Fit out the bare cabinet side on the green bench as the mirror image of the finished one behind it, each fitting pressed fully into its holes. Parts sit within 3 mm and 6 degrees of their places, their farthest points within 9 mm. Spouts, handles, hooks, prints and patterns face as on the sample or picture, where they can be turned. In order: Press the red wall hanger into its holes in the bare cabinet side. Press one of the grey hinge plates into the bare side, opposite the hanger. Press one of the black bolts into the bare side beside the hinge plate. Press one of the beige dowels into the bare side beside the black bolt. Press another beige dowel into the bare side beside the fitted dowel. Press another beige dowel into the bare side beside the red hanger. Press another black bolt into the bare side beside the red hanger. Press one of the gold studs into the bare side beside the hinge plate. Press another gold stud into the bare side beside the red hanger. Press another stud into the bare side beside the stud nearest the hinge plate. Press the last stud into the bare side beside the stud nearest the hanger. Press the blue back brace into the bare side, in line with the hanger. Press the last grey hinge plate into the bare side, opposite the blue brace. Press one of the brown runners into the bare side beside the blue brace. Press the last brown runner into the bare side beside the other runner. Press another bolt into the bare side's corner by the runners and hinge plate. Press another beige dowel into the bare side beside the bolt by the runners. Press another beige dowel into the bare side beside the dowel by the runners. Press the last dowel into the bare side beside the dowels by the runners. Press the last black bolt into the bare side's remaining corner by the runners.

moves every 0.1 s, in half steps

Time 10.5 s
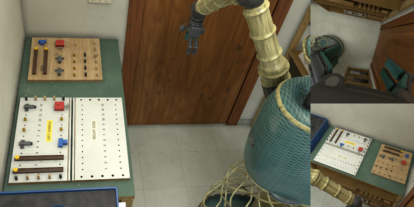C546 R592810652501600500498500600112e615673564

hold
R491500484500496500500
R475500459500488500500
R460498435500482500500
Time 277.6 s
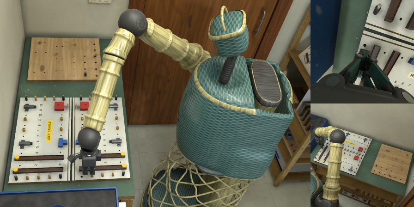C546 R480852476501600500486500599000e511723567

R494452542501500502530e510468547
R489462572e507468567
R482482596e502472583
R480494609e501478589
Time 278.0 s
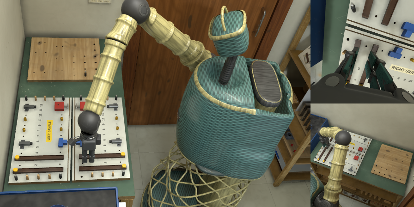C546 R477846493500600500486500599030e512717581

R481498611e501482589
R483500610
R483500610500498500500
R482500608e508492589
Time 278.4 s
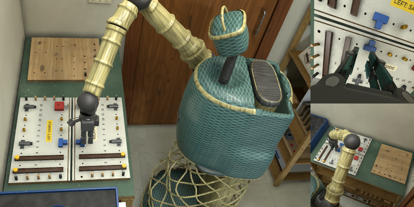C546 R473845517500600499485501599030e513713600

R482500608e508496589
R481500611e511496587
R482498608e515498585
R482498608e518500583
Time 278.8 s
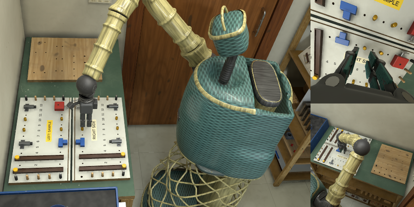C546 R468845541500600499485501599030e515712621

R483500610e521502584
R481500611e521504584
R483500610e525508582
R482500608e526510581
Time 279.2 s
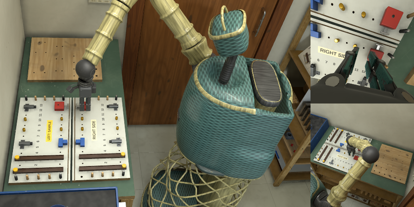C546 R464846566500600499485501599030e520713640

R480500609e528512580
R482498608e531512577
R483498610e533516578
R483500610e534518575
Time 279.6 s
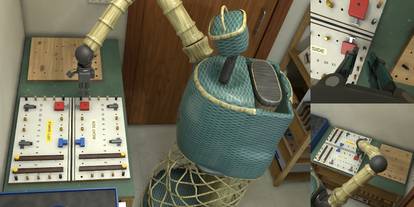C546 R460845590500600499485501599030e527717659

R483500610e534520570
R482498608e536522567
R482498608e536524565
R482500605e534524559
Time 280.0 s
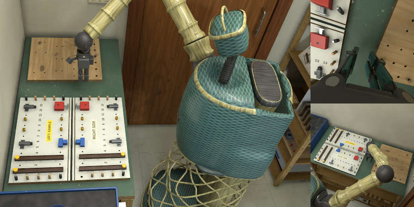C546 R456846614500600499485501599030e535722675

R481500599e531522552
R484502584502498499500e526520543
R490504565e517516532
R493510538e507512517
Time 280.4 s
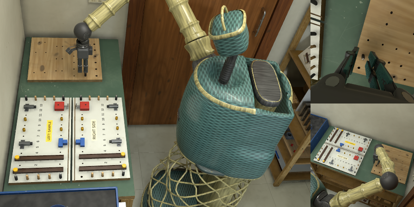C546 R453847631500600499484501599030e541727685

R496516514
hold
hold
hold
